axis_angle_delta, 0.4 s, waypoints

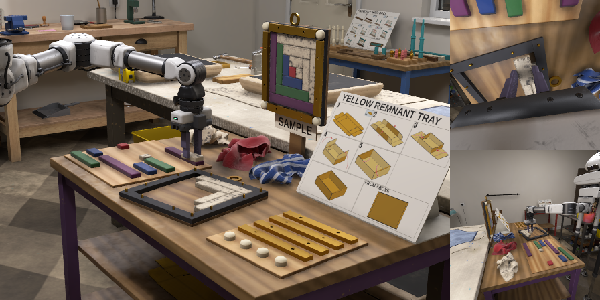R 747 -134 92, 0 0 -100, 99 16 0, 31. Base. Camera -234 -1726 642, 54 79 -28, 83 -57 0

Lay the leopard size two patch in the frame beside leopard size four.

position: -2.0 -8.9 -1.4; rotation: -0.60 0.37 0.71 0.2; gripper: 0.0
base: -0.1 0.0 0.0
